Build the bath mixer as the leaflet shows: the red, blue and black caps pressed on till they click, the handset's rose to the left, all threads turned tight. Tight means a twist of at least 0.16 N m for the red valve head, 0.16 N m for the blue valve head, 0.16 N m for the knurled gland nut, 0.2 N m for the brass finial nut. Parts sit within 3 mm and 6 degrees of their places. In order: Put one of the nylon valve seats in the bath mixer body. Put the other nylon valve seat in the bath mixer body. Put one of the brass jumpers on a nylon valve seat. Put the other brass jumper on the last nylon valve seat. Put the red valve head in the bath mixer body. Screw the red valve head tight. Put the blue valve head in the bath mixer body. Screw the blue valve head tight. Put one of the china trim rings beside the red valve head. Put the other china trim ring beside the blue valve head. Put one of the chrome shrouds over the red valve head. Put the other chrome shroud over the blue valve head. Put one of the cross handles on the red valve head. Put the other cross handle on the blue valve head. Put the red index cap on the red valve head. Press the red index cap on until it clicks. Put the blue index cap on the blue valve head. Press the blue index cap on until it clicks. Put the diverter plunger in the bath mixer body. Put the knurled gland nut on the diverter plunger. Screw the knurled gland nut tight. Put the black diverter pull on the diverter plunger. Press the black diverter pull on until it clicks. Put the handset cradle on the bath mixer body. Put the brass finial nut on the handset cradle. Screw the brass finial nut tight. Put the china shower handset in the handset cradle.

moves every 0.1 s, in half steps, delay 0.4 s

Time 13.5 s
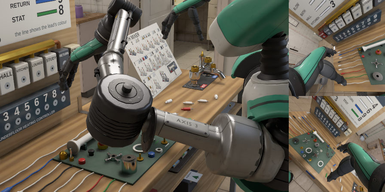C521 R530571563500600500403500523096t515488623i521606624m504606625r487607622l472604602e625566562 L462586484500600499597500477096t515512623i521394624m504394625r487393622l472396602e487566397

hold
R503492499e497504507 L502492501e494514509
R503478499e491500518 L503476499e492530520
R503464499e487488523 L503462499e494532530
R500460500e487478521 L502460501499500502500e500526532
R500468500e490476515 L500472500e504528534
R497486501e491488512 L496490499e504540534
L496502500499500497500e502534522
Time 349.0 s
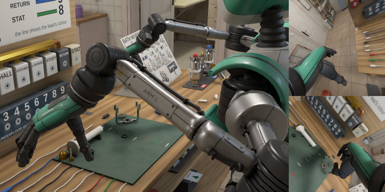C521 R480614580501600501401501511012t517528606i517567607m506543574r490540566l478539560e580583604 L456596412500600500600500498096t515512623i521394624m504394625r487393622l472396602e545579365

R439498409499476502500e429496452
R439500411499476502500e433494447
R441500412501476503500e433494441
R441502410499476502500e435498435
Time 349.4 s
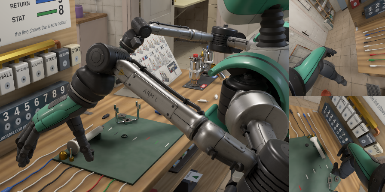C521 R465614558501600500400501491012t517528606i517567607m506543574r490540566l478539560e563583596 L456596412500600500600500498096t515512623i521394624m504394625r487393622l472396602e545579365

R442508412499476502500e439500431
R446526420499478502500
R452542431501480503500
R465560447499484502500
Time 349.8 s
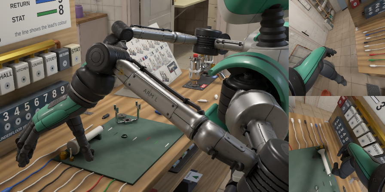C521 R453614541501600501403501475012t517528606i517567607m506543574r490540566l478539560e548582583 L456596412500600500600500498096t515512623i521394624m504394625r487393622l472396602e545579365

R475572464499490502500
R486580481
R492580493499498502500
R498566499
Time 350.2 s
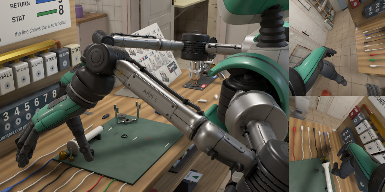C521 R441622523501600500409501458012t517528606i517567607m506543574r490540566l478539560e538585568 L456596412500600500600500498096t515512623i521394624m504394625r487393622l472396602e545579365

R500548500
R500524500
R500508500
hold
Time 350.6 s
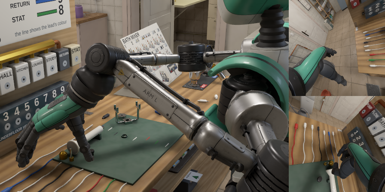C521 R439639520500600500410500456012t517528606i517567607m506543574r490540566l478539560e538593564 L456596412500600500600500498096t515512623i521394624m504394625r487393622l472396602e545579365

hold
hold
R502516501e500500500
R502534501
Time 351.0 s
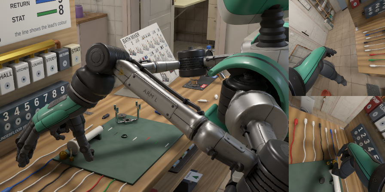C521 R439642520500600500410500456012t517528606i517567607m506543574r490540566l478539560e538595564 L456596412500600500600500498096t515512623i521394624m504394625r487393622l472396602e545579365

R499546502
R500552500
R500544500
R502530501
R500514500
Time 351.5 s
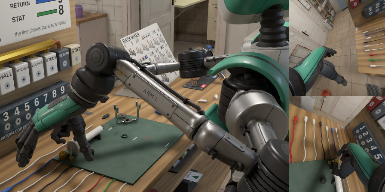C521 R439648520500600500410500456012t517528606i517567607m506543574r490540566l478539560e538597563 L456596412500600500600500498096t515512623i521394624m504394625r487393622l472396602e545579365

hold
hold
hold
Rt501505500i501496500
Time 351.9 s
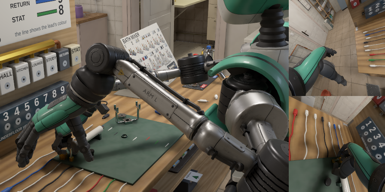C521 R439656520500600500410500456012t517528606i517567607m506543574r490540566l478539560e538600561 L456596412500600500600500498096t515512623i521394624m504394625r487393622l472396602e545579365

hold
Ri500495500
Ri500496500
Ri500496500
Rt500501500i501495500
Rt500502500i501495500
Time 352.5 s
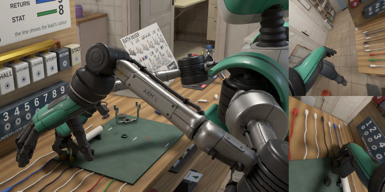C521 R439656520500600500410500456006t518532606i518564607m506543574r490540566l478539560e538600561 L456596412500600500600500498096t515512623i521394624m504394625r487393622l472396602e545579365

Rt500503500i501495500
Rt500503500i500495500
Rt500503500i500495500
Rt500499500i500499500
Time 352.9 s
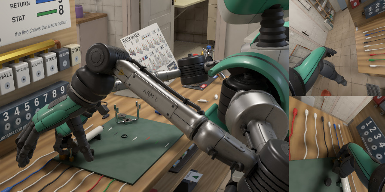C521 R439656520500600500410500456002t518534606i519558608m506543574r490540566l478539560e538600561 L456596412500600500600500498096t515512623i521394624m504394625r487393622l472396602e545579365

Rt500501498i500498498m500500499r500500499l501500499
R502494501t500502498m500500497r500500497l501500497
R500482500t500504498i500497498m500500497
R500460500t500503499m500500497r500500497l500500497
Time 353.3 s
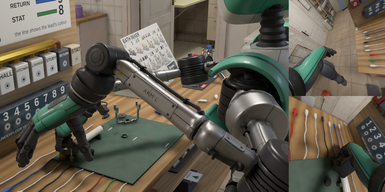C521 R439655520500600500410500456000t518536607i519554608m506543574r490540566l478539560e538600561 L456596412500600500600500498096t515512623i521394624m504394625r487393622l472396602e545579365

R500438500m500500497r500500497
R500424500m500500497l500501498
R501416498m500500497r500501498e494456510
R500410500m500501498l500501499
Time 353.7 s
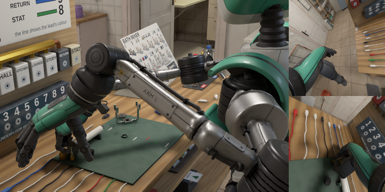C521 R439653520500600500410500456000t518536606i519553607m506543571r490540563l479539557e538599562 L456596412500600500600500498096t515512623i521394624m504394625r487393622l472396602e545579365

R500408500501500498500
R500410500r499501499l500500499
R500414500
R500426500
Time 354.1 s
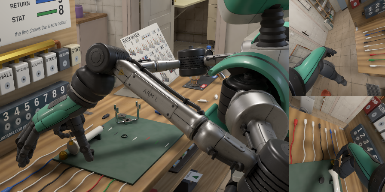C521 R439636520499600500410500456000t517536606i519553607m506543567r490540560l479540554e537590565 L456596412500600500600500498096t515512623i521394624m504394625r487393622l472396602e545579365

R500444500
R500468500
R500486500
hold
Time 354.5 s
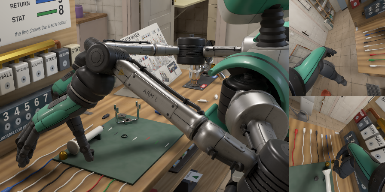C521 R439617520500600500410500456000t517536606i519553607m506544567r490541560l478540554e536582564 L456596412500600500600500498096t515512623i521394624m504394625r487393622l472396602e545579365

hold
hold
B499497500
B497489500
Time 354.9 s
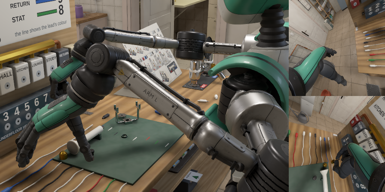C521 R439611520500600500410500456000t517536606i519553607m506544567r490541559l478540554e536580563 L456596412500600500600500498096t515512623i521394624m504394625r487393622l472396602e545579365

B495479500
B493468500
B491459500
B489452500
B488449500
